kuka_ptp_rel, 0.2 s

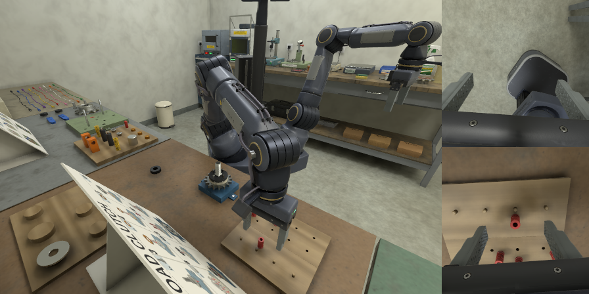R joints -13 46 -6 62 -16 76 60, 593 -165 54, 0 0 -100, -74 -68 0, 75. L joints 2 -14 -15 92 -23 94 8, 272 420 221, 0 0 -100, 48 -88 0, 110. Torso joints 420. Base. Camera 893 -303 464, -86 13 -49, 15 99 -1

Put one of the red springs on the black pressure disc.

R: PTP_REL {A1 0.40, A2 0.39, A3 -0.07, A4 1.45, A5 0.02, A6 -2.05, A7 -0.02}
R: GRIP(37.8)
